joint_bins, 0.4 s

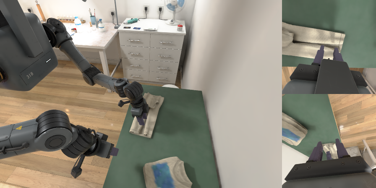R joints 107 60 -112 103 -58 14 56, 527 -277 151, 19 36 -91, -97 19 -12, 44. L joints 41 -17 -24 65 -2 -98 23, 621 -46 67, 21 -2 -98, -13 -99 -1, 33. Torso joints 425. Base. Camera 708 -520 715, -14 71 -69, 98 19 -1

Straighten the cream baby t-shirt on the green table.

128 128 128 128 128 128 128 119 131 120 119 115 133 138 136 90 128 128 128 128
